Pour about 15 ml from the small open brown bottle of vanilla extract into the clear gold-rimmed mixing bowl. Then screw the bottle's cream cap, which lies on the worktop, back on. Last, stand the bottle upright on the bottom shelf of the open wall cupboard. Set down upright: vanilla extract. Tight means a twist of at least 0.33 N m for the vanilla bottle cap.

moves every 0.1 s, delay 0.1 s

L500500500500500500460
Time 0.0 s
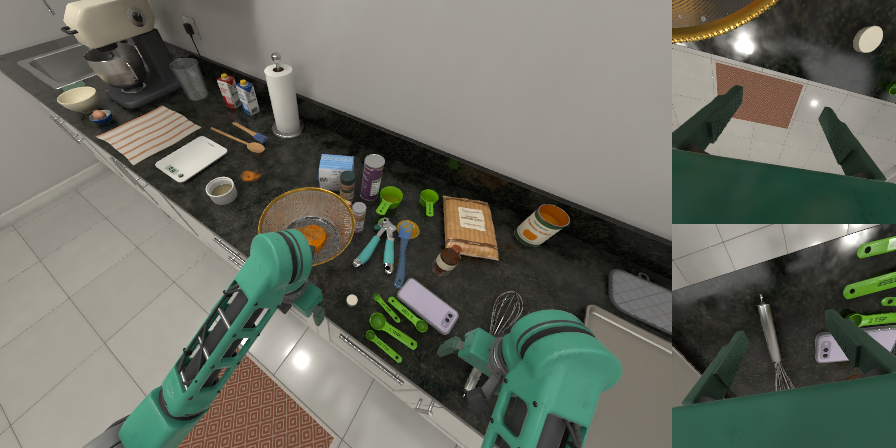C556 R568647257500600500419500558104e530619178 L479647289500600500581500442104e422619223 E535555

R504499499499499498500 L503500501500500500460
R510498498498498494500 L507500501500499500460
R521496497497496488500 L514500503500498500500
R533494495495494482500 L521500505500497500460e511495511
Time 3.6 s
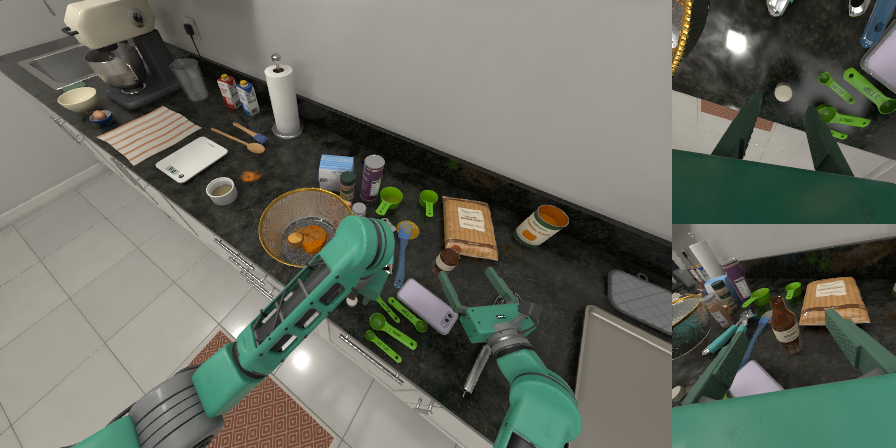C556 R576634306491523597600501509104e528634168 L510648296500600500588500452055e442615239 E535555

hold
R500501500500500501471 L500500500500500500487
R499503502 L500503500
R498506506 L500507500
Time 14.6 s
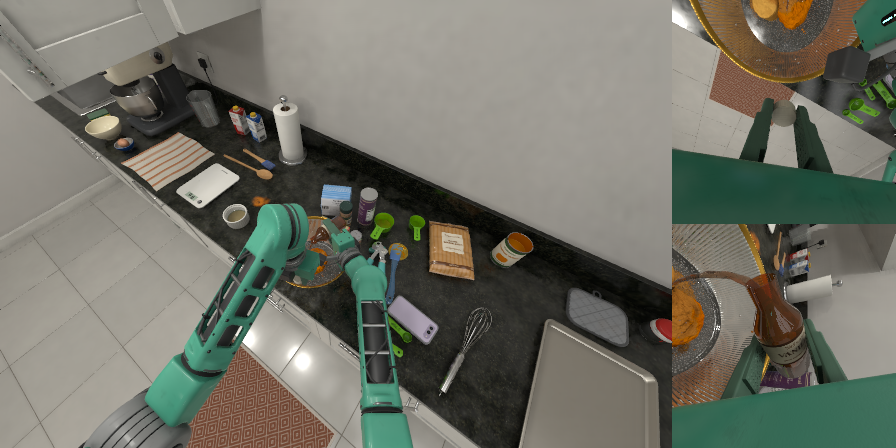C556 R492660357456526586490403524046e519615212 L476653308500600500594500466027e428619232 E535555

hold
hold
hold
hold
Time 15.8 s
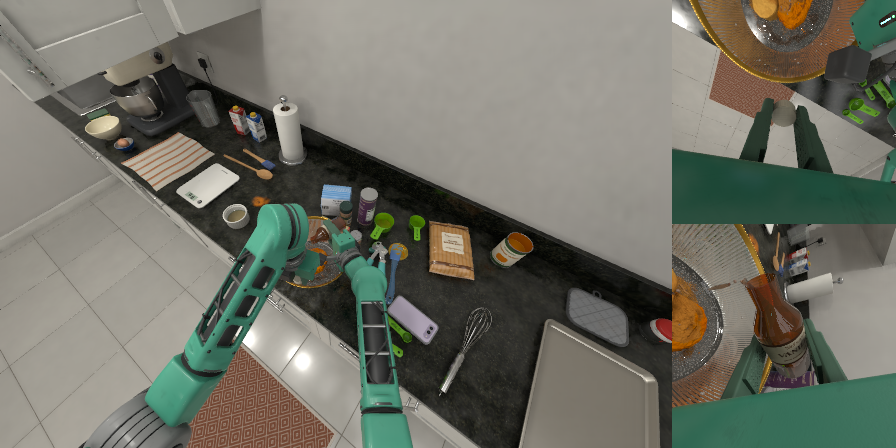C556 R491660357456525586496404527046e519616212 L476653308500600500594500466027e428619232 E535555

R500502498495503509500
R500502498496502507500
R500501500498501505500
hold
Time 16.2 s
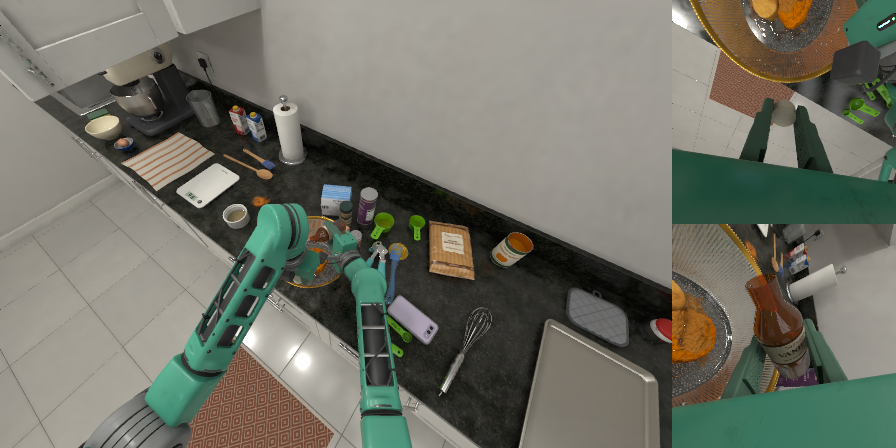C556 R492661356456526586509406533046e519616211 L476653308500600500594500466027e428619232 E535555

hold
hold
hold
hold
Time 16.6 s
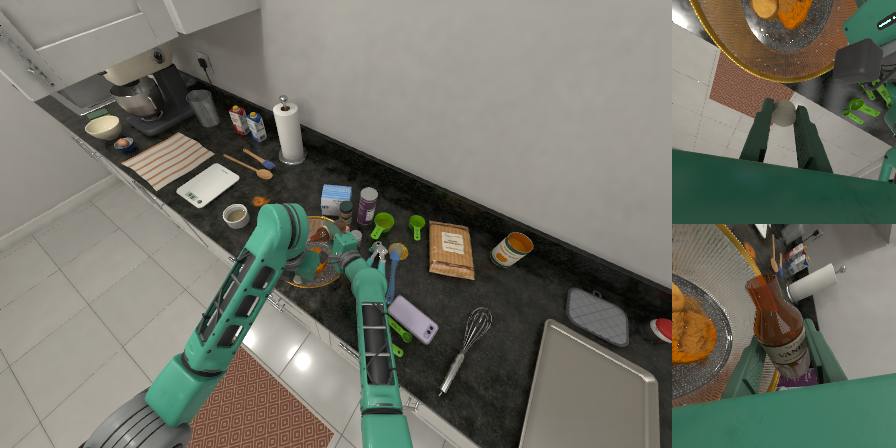C556 R492661356455525586510406533046e519616212 L476653308500600500594500466027e428619232 E535555

hold
hold
hold
hold
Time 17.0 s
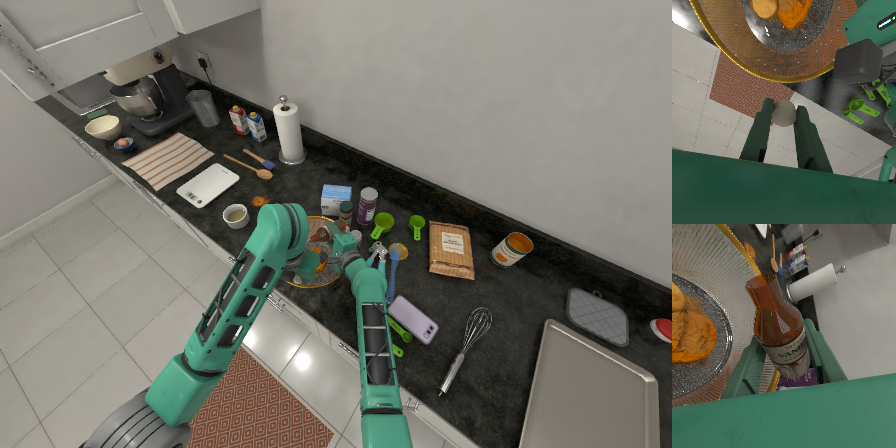C556 R492662356455525586510406533046e519616212 L476653308500600500594500466027e428619232 E535555

hold
hold
hold
hold
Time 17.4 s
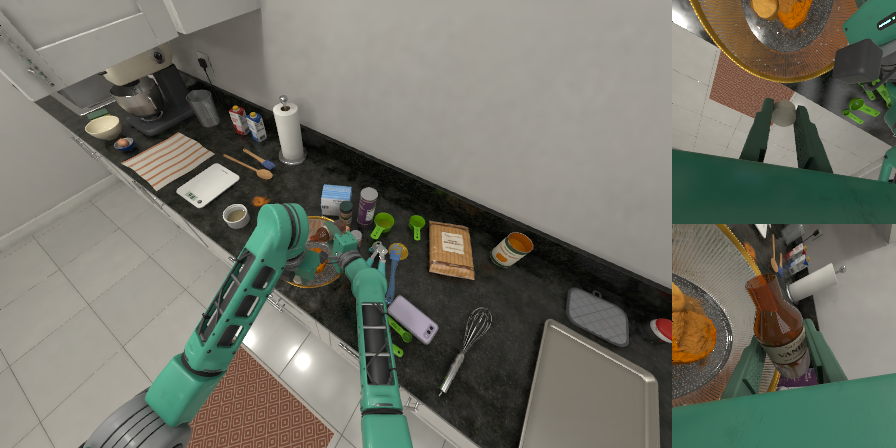C556 R492662356455525586510406533046e519616212 L476653308500600500594500466027e428619232 E535555

hold
hold
hold
hold
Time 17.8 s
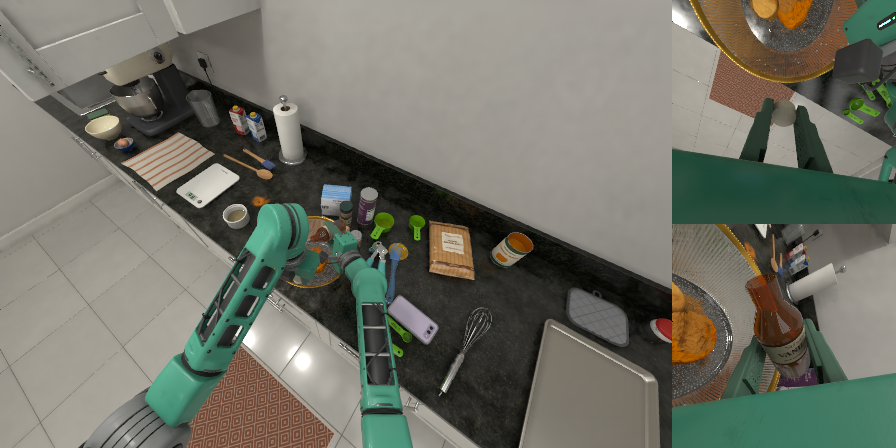C556 R492662356455525586510406533046e519616212 L476653308500600500594500466027e428619232 E535555

hold
hold
hold
hold
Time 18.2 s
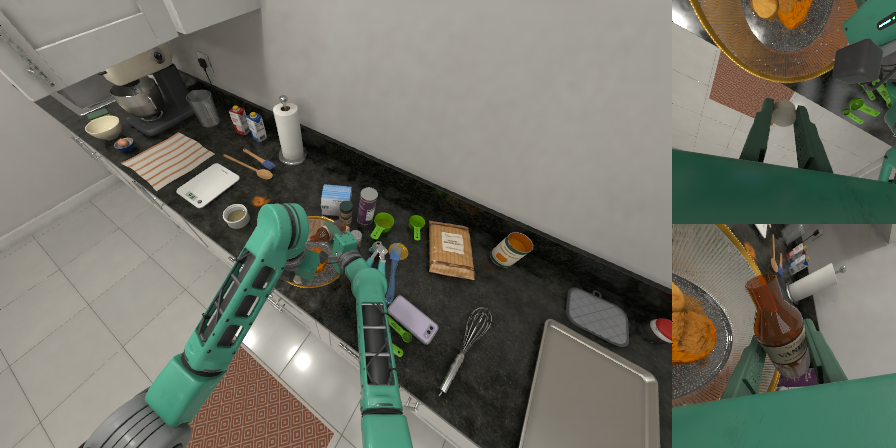C556 R492662356455525586510406533046e519616212 L476653308500600500594500466027e428619232 E535555

hold
hold
hold
hold
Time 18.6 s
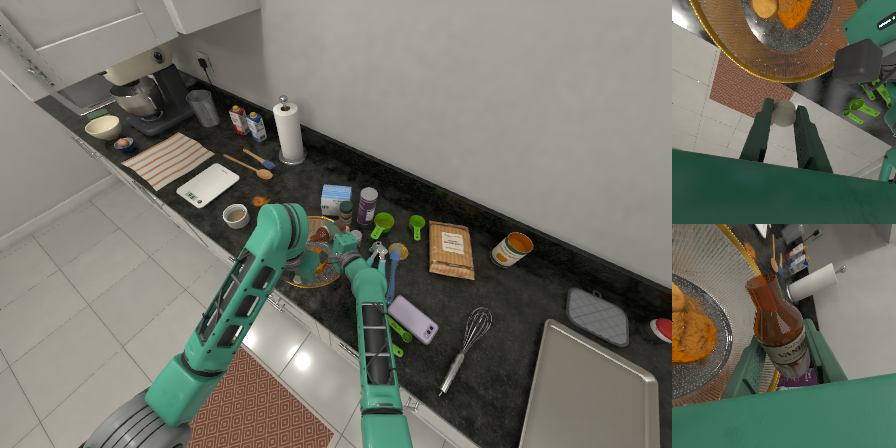C556 R492662356455525586510406533046e519616212 L476653308500600500594500466027e428619232 E535555

hold
hold
hold
hold
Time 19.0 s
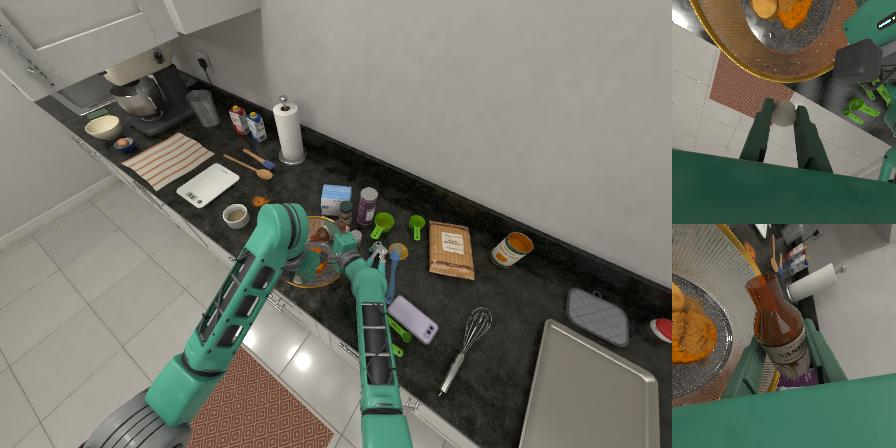C556 R492662356455525586510406533046e519616212 L476653308500600500594500466027e428619232 E535555

hold
hold
R500498499498501503500
R500496497496502506500
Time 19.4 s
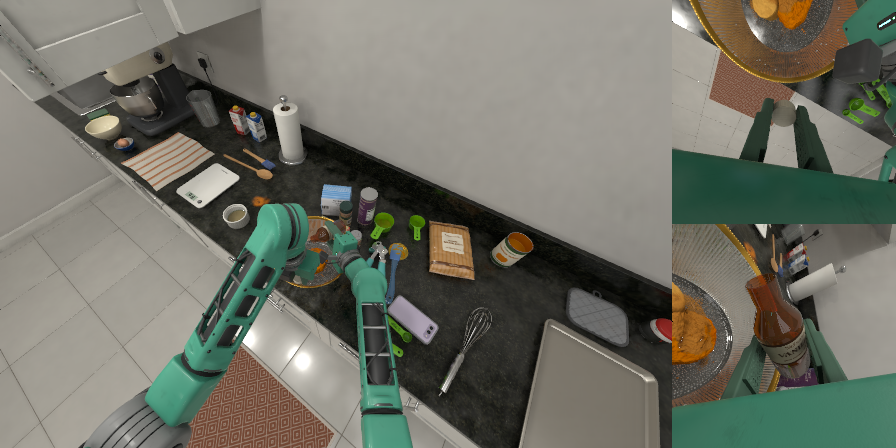C556 R492662356455525586510406533046e519616212 L476653308500600500594500466027e428619232 E535555

R499494496494503511500
R498492494493504515500
R498488493491506519500
R498488492489507521500
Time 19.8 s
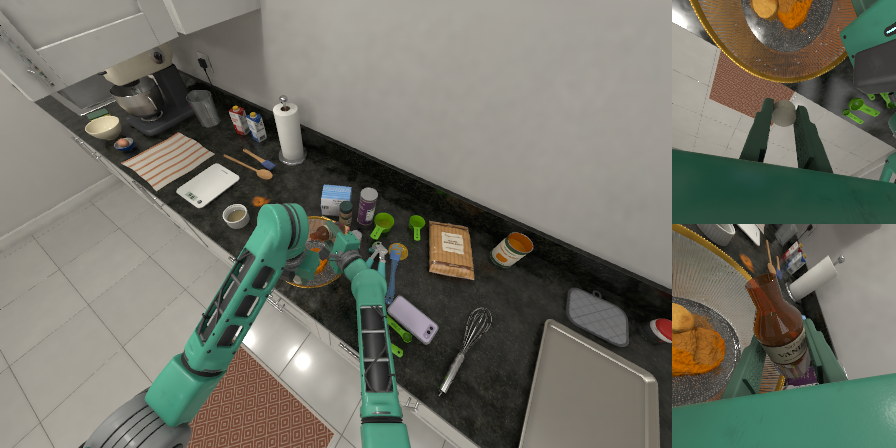C556 R491659354455526586528413541046e519618209 L476653308500600500594500466027e428619232 E535555

R498488491488507522500
R499489489488507523500
R500491486488507524500
R500494484489508524500
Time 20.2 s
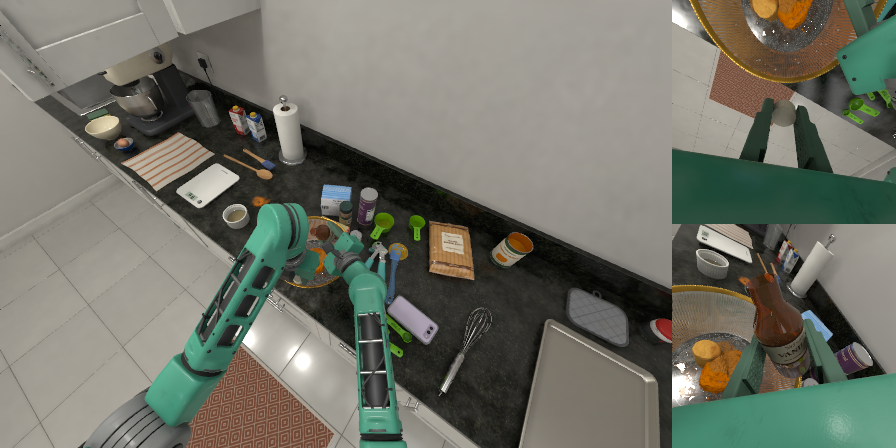C556 R491654350456526586558435549046e518622203 L476653308500600500594500466027e428619232 E535555

R501496483489508523500e500514479
R502498481489508523500e500510488 Le499497499
R504499479489508522500e500513477 L503499499
R505498478490508521500 L508498499
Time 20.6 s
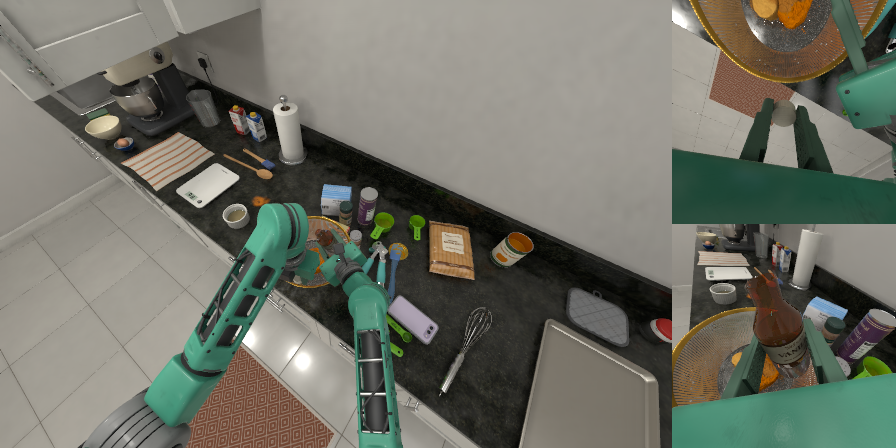C556 R491653342457526587580466550046e518628194 L476653308500600500594500466027e428619232 E535555

R510501476491508519500 L517498497
R517500475493507516500 L526493496
R526501473495506511500 L538491494
R532502470497505507500 L545490492500500499500
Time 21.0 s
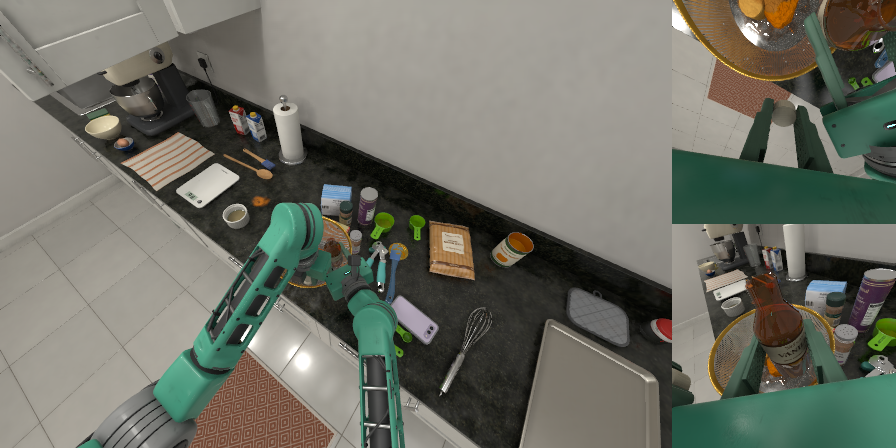C556 R495652333460526588590491543046e519632183 L482651307500600500594500466027e430618234 E535555

R535505470498504504500 L549489491
R536507471499503503500 L550489491e525491514
R536512472500503502500 L549489491e526489514
R534515473500502501500 L548491491e526489512
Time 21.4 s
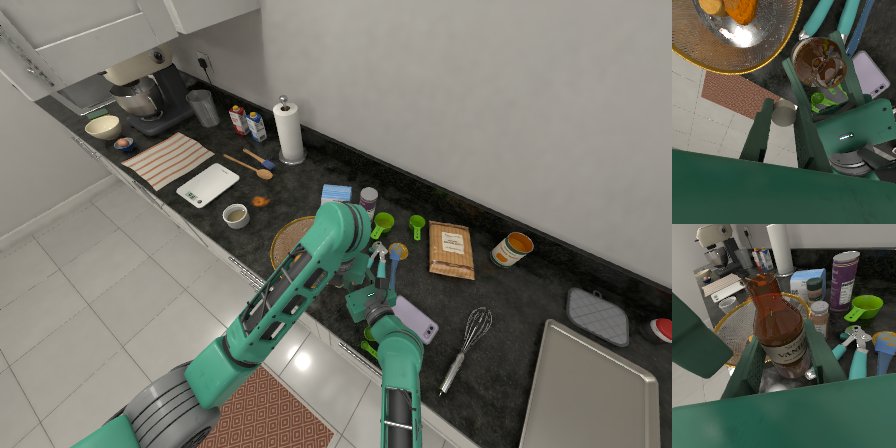C556 R511655319464526590593500537046e520635170 L505647303500600500594500466027e439616240 E535555

R532520474500502500500e500505487 L544496492e526494511
R530519477e499503483 L541499493
R527519479500501500500e498502486 L537502494
R522516482e498502489 L532504495
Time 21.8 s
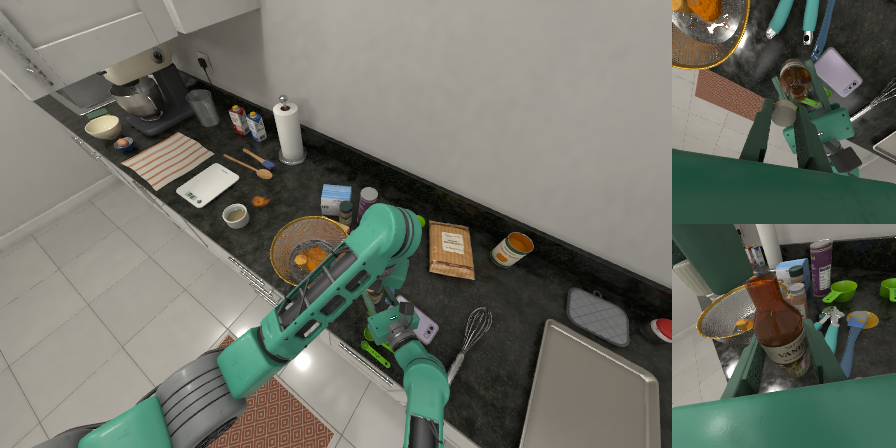C556 R523661310466526590594500535046e520637161 L521645300500600500594500466027e450612245 E535555

R516512487500501500500 L525506496
R511508492 L519507497
R505504496 L511506498
L505505500
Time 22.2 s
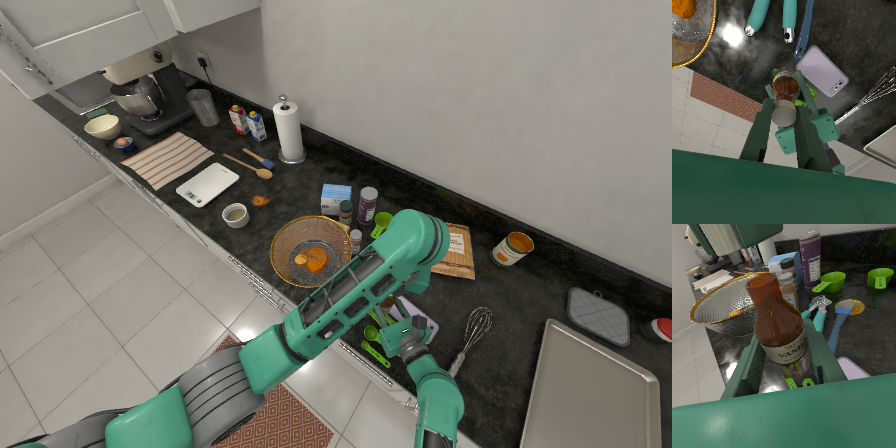C556 R531666303467526591594501534046e520637158 L533647298500600500594500466027e457611247 E535555

L501503500
hold
hold
hold
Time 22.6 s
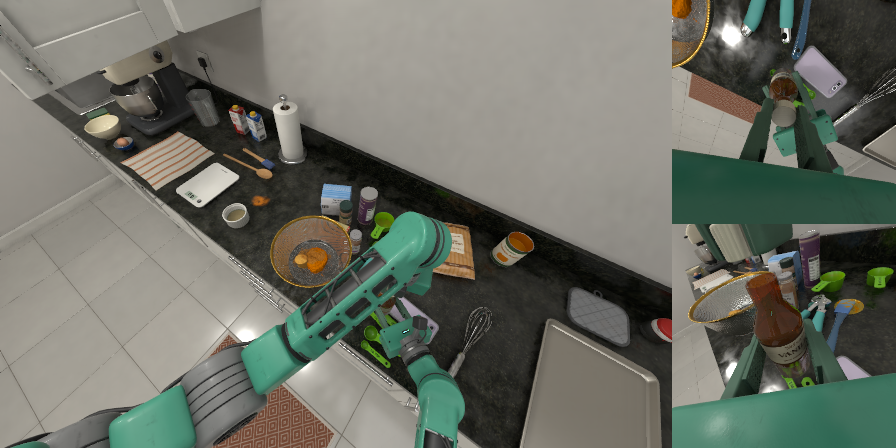C556 R531667303467526591594501534046e520637158 L533648298501600500594500466027e458612247 E535555

hold
hold
hold
hold
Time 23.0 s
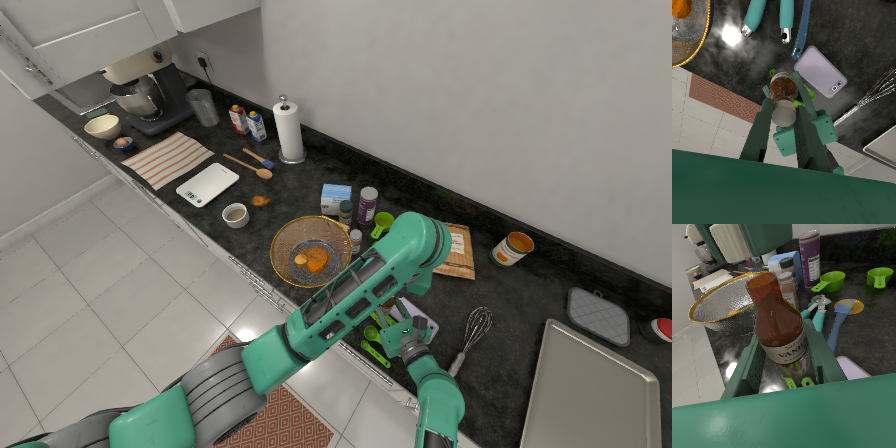C556 R531667303467526591594501534046e520637158 L533648298500600500594500466027e458612247 E535555

hold
hold
hold
hold
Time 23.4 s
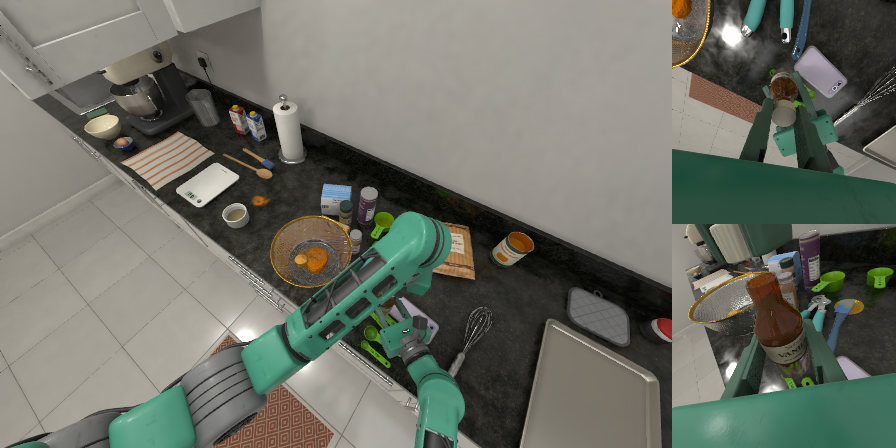C556 R531667303467526591594501534046e520637158 L533648298500600500594500466027e458612247 E535555

hold
hold
hold
hold
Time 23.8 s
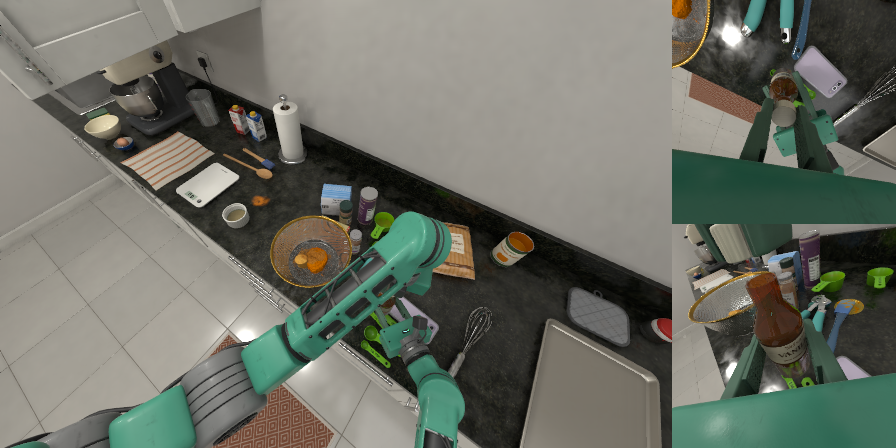C556 R531667303467526591594501534046e520637158 L533648298500600500594500466027e458612247 E535555

hold
hold
hold
hold
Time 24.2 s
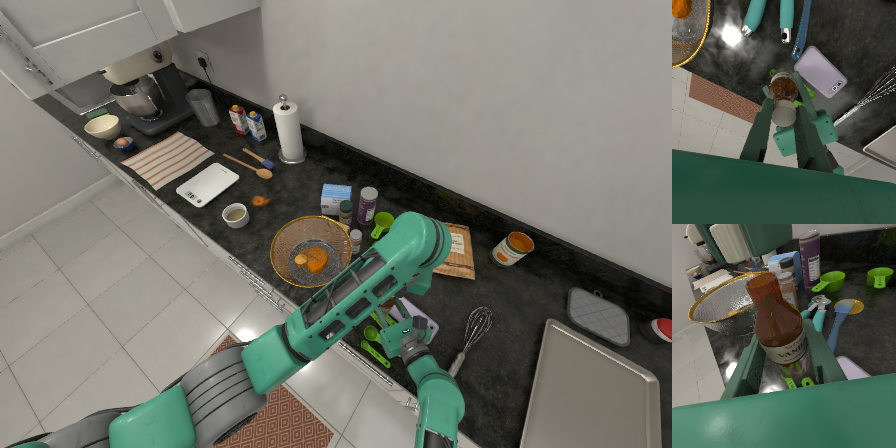C556 R531667303467526591594501534046e520637158 L533648298500600500594500466027e458612247 E535555

hold
hold
hold
hold
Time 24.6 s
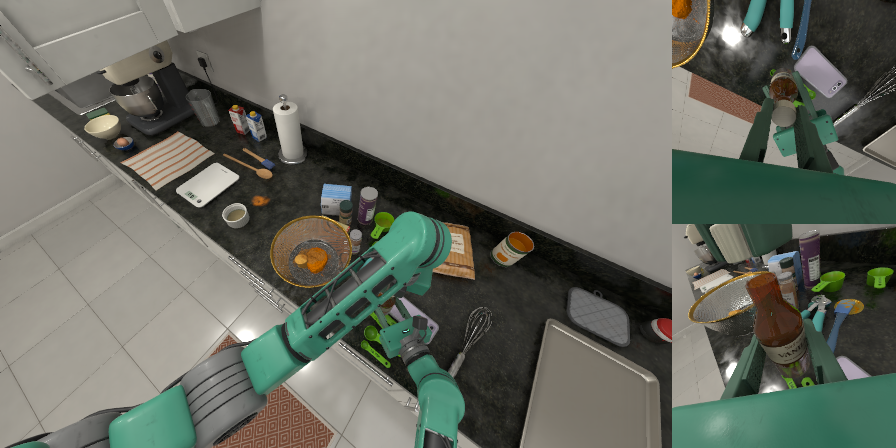C556 R531667303467526591594501534046e520637158 L533648298500600500594500466027e458612247 E535555

hold
hold
hold
hold
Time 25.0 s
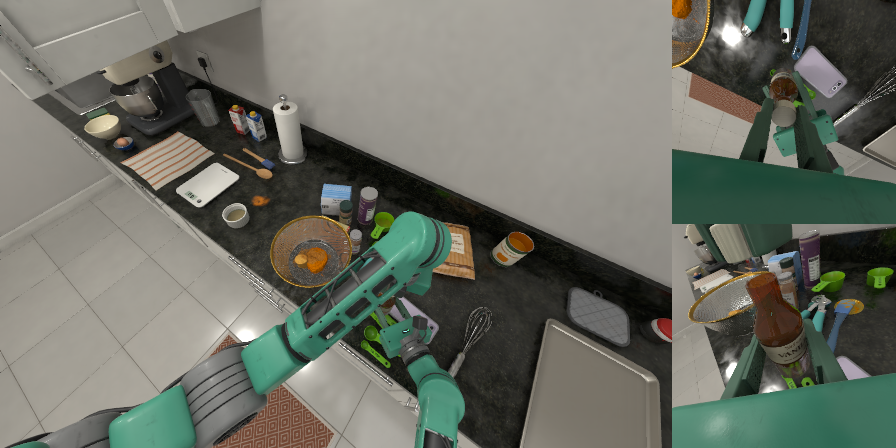C556 R531667303467526591594501534046e520637158 L533648298500600500594500466027e458612247 E535555

hold
hold
hold
hold
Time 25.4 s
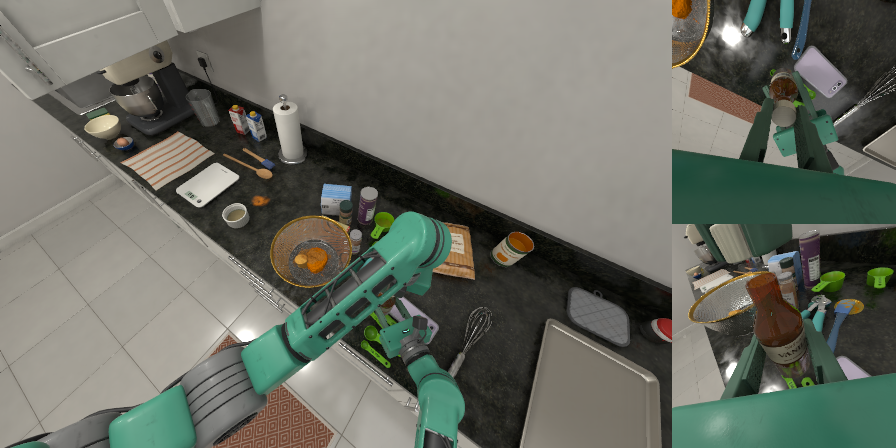C556 R531667303467526591594501534046e520637158 L533648298500600500594500466027e458612247 E535555

hold
hold
hold
hold
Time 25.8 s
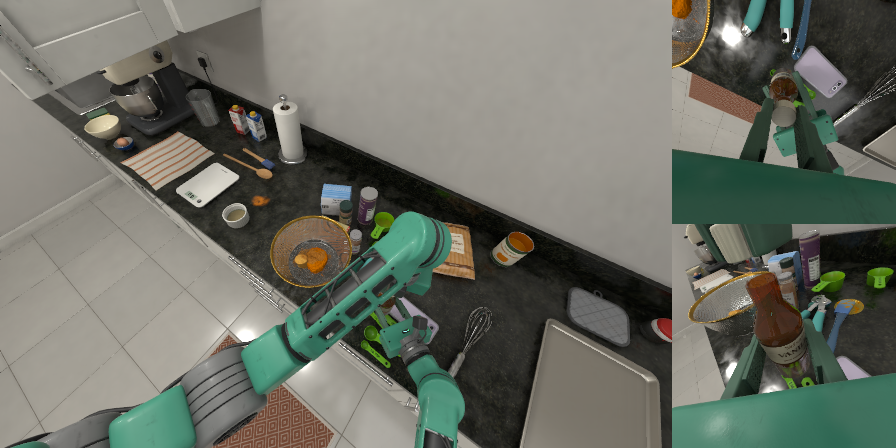C556 R531667303467526591594501534046e520637158 L533648298500600500594500466027e458612247 E535555

hold
hold
hold
hold
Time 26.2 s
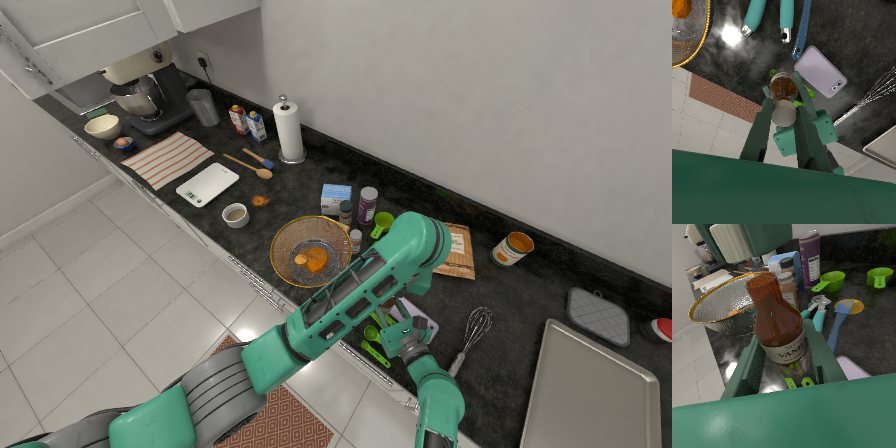C556 R531667303467526591594501534046e520637158 L533648298500600500594500466027e458612247 E535555

hold
hold
hold
L500501500496500499500
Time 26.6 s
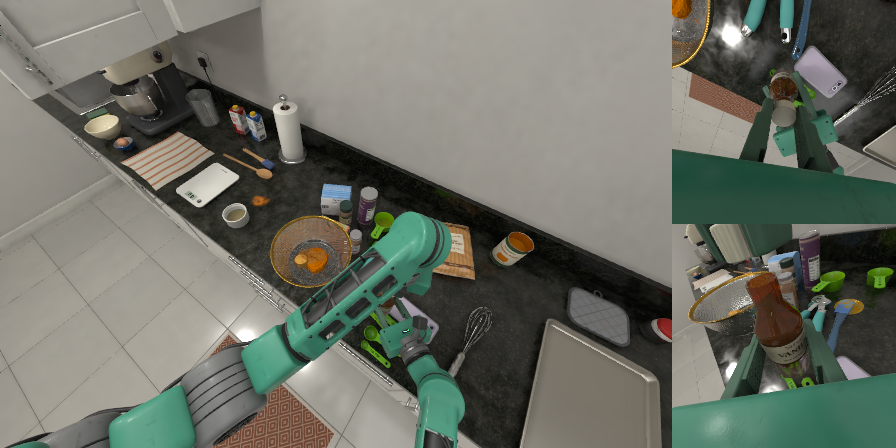C556 R531667303467526591594501534046e520637158 L533648298500600500594500466027e458612247 E535555

L500503500492500498500
L500504501489500496500
L500505500488500495500
L500505500490500496500
